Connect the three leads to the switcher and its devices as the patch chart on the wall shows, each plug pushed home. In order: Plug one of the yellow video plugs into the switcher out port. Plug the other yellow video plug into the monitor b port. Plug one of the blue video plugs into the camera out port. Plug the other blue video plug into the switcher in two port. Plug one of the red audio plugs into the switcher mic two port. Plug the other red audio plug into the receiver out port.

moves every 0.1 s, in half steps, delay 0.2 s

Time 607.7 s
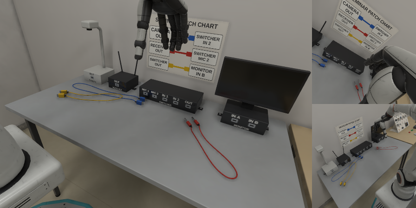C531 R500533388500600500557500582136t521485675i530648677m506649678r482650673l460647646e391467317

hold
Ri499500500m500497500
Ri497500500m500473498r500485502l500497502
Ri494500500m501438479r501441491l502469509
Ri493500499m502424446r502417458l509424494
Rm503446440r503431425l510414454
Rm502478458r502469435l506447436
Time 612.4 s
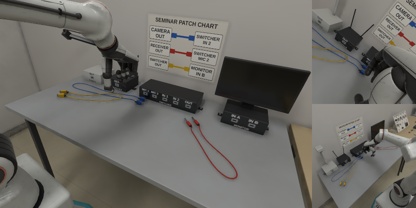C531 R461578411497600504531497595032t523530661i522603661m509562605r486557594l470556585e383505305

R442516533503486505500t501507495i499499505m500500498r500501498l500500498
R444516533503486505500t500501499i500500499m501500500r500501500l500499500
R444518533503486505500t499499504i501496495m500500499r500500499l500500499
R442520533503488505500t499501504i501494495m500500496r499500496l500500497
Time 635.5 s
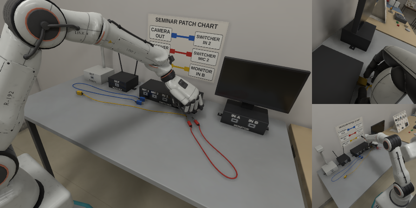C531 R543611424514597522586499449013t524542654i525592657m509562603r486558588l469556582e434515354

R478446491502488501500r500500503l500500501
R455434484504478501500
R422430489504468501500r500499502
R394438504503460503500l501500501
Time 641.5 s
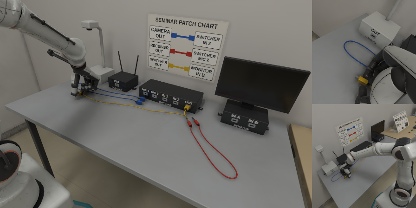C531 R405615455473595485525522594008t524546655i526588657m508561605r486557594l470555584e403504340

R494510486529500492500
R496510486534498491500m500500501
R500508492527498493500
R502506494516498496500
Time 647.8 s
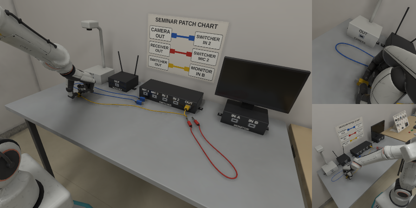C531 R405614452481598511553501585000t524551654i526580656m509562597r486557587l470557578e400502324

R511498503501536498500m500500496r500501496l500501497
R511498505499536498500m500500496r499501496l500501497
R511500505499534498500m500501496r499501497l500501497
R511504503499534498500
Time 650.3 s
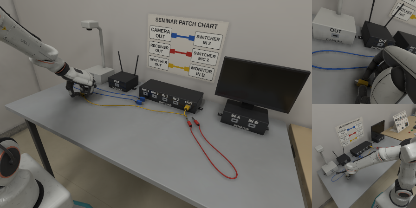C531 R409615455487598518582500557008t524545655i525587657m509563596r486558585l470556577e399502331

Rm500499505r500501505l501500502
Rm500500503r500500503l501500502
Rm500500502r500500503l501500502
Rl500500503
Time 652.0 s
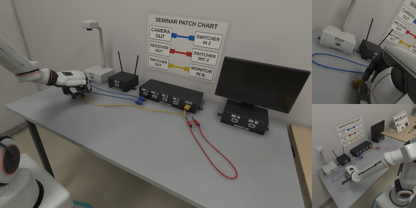C531 R410612453511592538570465563000t524552654i526581656m509562605r486557594l470556584e399502325

R509504505496500505500
R514504508491500508500
R517506511485500514500i499502502
R517510511482500518500i499502503
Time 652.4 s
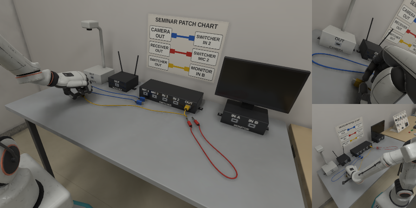C531 R411613454508593536571469563000t524553654i526579655m509562605r486557594l470556585e399502326

R517512511484500518500r500500499
R514508510490500514500t500499501
R507504504496500507500
Rt499497503i500498499
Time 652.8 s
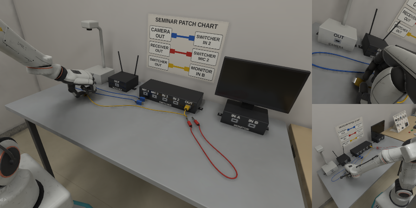C531 R413614456498597526574484566000t525555653i525583658m509562605r486557594l470556585e400502328

hold
Rt499497503i500498498
hold
hold
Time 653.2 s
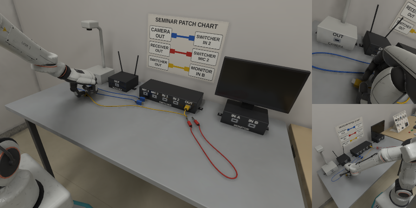C531 R414614457496597525574486566000t525554654i525582658m509562605r486557594l470556585e400502328

Rt499497502
R502504499495500503500t499490503i500505500
R503502497488500513500t499487502i499506500
R503498497482500520500t499487502
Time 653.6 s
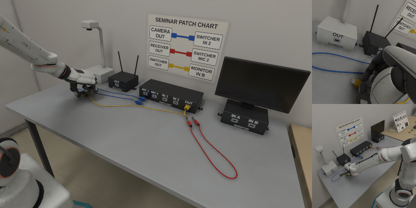C531 R414614456496597525574486566000t525554654i526581657m509562605r486557594l470556585e400502328

R502496499481500521500t499490502
R499496498i500501500
R493496494502498499500t500503499
R492498491512500487500t501506498
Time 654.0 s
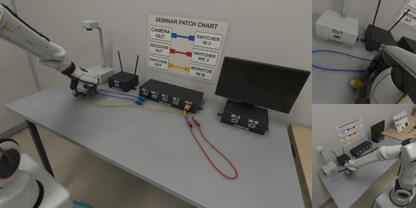C531 R413614456483598513575504566013t524540656i525587657m509562605r486557594l470556585e400502330

R494502492516500480500
R493504494519500479500
R493504494521500479500
R498504499518500482500t500501500
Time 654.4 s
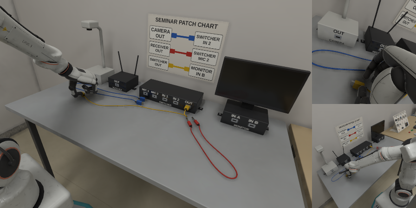C531 R412614455493597521574491566008t524545655i525587657m509562605r486557594l470556585e400502327

R505502506509500490500
R510506507498500501500
R513510506487500515500
R511510505481500521500
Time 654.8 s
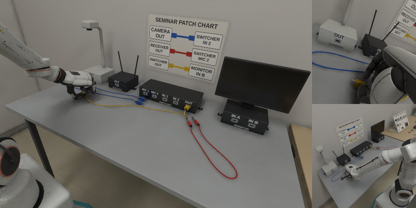C531 R413615456503595530573477565007t525546654i525587657m509562605r486557594l470556585e399502328

R508506507481498521500
R505504504484496518500
R502502501493496510500
hold
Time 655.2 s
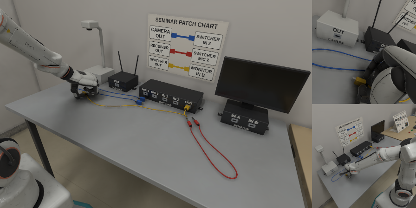C531 R414617456489598517574497567007t525546654i525587657m509562605r486557594l470556585e400502332

hold
R496478499500486500500t500500501i500499501
R494458500498476501500t500504500i500495500
R501460504491482510500
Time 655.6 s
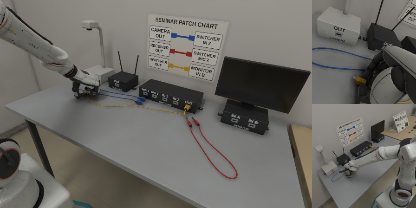C531 R414617456485598515572500569007t525547654i525587656m509562605r486557594l470556585e400502331

R507482506480492519500t500504500i501495500
R508498507472498523500t500503500
R507502506469500528500t500498500i500499500
R503502503472500525500t500502499i500496498m500500499r500500499l500500499
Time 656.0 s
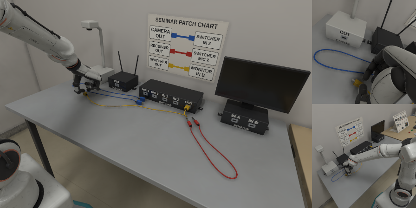C531 R413611457476597503564514576000t525551655i526582657m509562605r486557594l470556585e402503335

R501504502485500516500t500502500i500499500m500500501r500500501l501500500
R502504501t500502499i500497499m500500499r500500499l501500499
R501506496500500500500t500501501i500501501m500500501r500500501l500500501
R498504493i500501500
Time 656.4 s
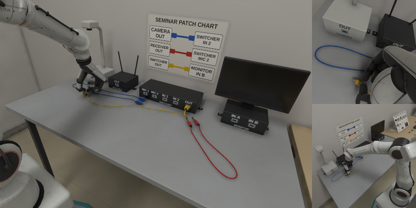C531 R413612457462592488560535572000t525553654i526580657m509562605r486557594l470556584e404505343

R493502489503500497500
R489504486509500492500
R487506481515500486500l501500500
R485510479519500485500t499498502
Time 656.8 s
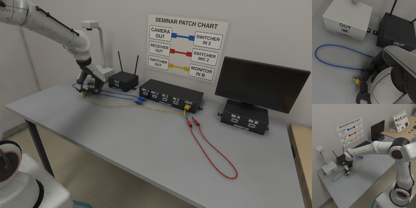C531 R412613456464593490561532573000t525554654i526581657m509562605r486557594l469556585e403504340

R485512479519500485500
R488510484514500489500
R492504491
R497502495502500499500t500502499
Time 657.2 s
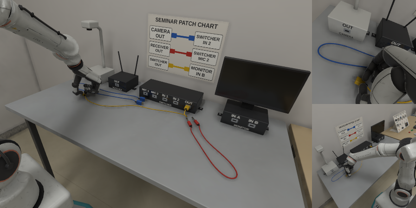C531 R410614453474596501563516576000t524551656i526580656m509562605r486557594l470556585e401502331

Ri499501502
hold
R501502498501500498500t500496499i498506502
R501502498509502492500t500495499i498508501
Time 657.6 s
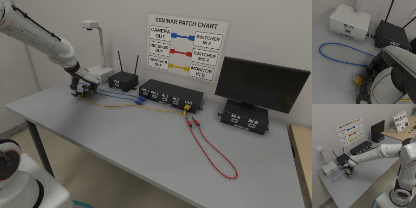C531 R410614453475597504563513576000t524552655i526580656m509562605r486557594l470556585e401502330

R501500498517502486500i498509501
R497498497520502483500i498507501
R496498499517504484500
R501498504508502494500t501500500i500499500
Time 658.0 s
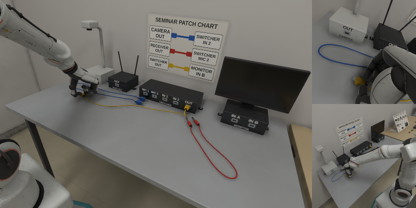C531 R410614453484598513565501576007t524547654i525589657m509562606r486557594l470556585e400502326

R507500506494500505500i501497499
R508502507483500514500i500496499
R507500506478500518500
R505500504477500520500i500499500
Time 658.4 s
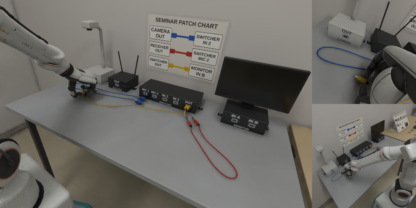C531 R411614454484598513566500575006t525547654i525588657m509562605r486557594l470556585e400502328

R502502501479500521500
R497500495485500514500
R493500489
R493504488509500492500
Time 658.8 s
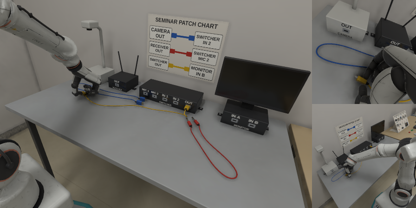C531 R410615454470595498564522573006t525547654i525586657m509562605r486557594l470556585e402503335

R493508489519500485500
R492506491516498488500
hold
R500498500500500500500
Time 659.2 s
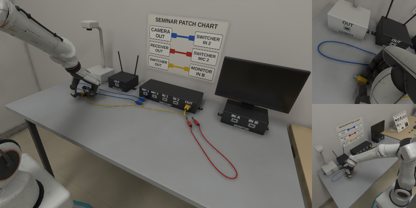C531 R409616452476597505565512575006t525547654i525586657m509562605r486557594l470556585e401502330

hold
hold
R504480499511496491500t499503500i500497500
R506464502517490484500t500504500i501495500
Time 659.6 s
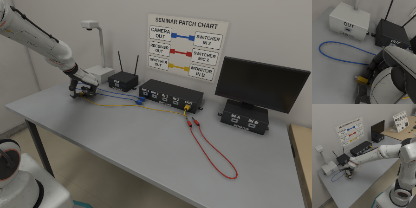C531 R409616453476597505565512575006t525547654i525586657m509562605r486557594l470556585e401502330

R506470502503492497500t500504500i501495500
R509490505484498512500t500499500i500499500
R508500509472500523500t500501499i500498499m499500499r500500499l500500499
R505502506467500528500t500502500i500499500m499500500
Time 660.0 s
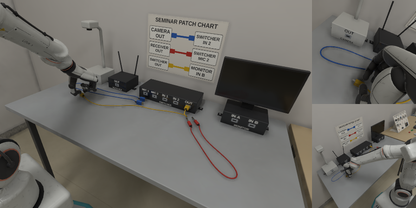C531 R410611453478597505562510578000t525551655i526582657m509562605r486557594l470556585e401502328

R503502503472500525500t500501499i500497499m500500499
R501504502485500514500t500500501i500499500m500500501
R502504501t500501500
R499504498t500504499i500497499m500500498r500501498l500500498
